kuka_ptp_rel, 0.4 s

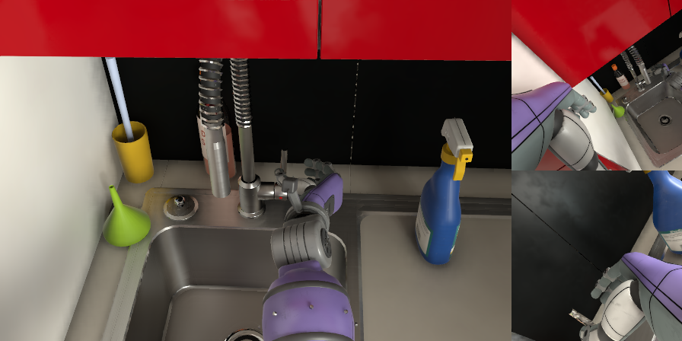R joints 63 24 -22 63 13 -32 109, 765 -274 151, 79 54 -28, 51 -84 -17, 41, tips 15 19 124, 21 74 125, 3 75 125, -13 75 122. L joints 166 21 -72 88 111 -115 75, 291 20 589, 0 0 -100, -100 0 0, 96, tips 15 12 123, 21 -106 124, 4 -106 125, -13 -107 122. Torso joints 492. Camera 10 -316 884, 71 10 -69, 9 -99 -5

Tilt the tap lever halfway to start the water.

R: PTP_REL {A1 0.81, A2 -0.41, A3 -0.17, A4 -1.65, A5 -0.18, A6 0.67, A7 -0.59}
